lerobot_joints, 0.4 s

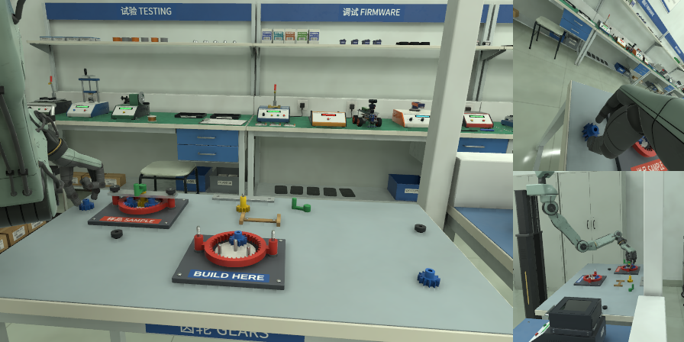R joints -33 31 76 -34 -88 59, 686 269 36, 3 -2 -100, 86 -50 3, 18, tips 19 30 149, 20 82 150, 8 52 90, -14 49 80. Torso joints 613. Base. Camera -249 -301 415, 96 8 -29, 8 -100 2
{"j1.pos": -33.3, "j2.pos": 30.9, "j3.pos": 75.9, "j4.pos": -34.3, "j5.pos": -87.6, "j6.pos": 58.9, "grip.pos": 15, "thumb_x.pos": 19.3, "thumb_y.pos": 30.3, "thumb_z.pos": 148.7, "index_x.pos": 20.4, "index_y.pos": 82.0, "index_z.pos": 150.0, "middle_x.pos": 7.8, "middle_y.pos": 52.3, "middle_z.pos": 89.6, "ring_x.pos": -13.6, "ring_y.pos": 48.7, "ring_z.pos": 79.8, "t1.pos": 613.3, "forward.pos": 0.0, "left.pos": 0.0, "turn_left.pos": 0.0}

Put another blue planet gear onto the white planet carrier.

{"j1.pos": -33.3, "j2.pos": 30.8, "j3.pos": 75.4, "j4.pos": -34.4, "j5.pos": -87.1, "j6.pos": 59.3, "grip.pos": 6, "thumb_x.pos": 19.4, "thumb_y.pos": 38.5, "thumb_z.pos": 148.7, "index_x.pos": 20.5, "index_y.pos": 73.6, "index_z.pos": 150.1, "middle_x.pos": 7.7, "middle_y.pos": 52.2, "middle_z.pos": 89.6, "ring_x.pos": -13.6, "ring_y.pos": 48.7, "ring_z.pos": 79.2, "t1.pos": 613.3, "forward.pos": -0.1, "left.pos": 0.0, "turn_left.pos": 0.0}
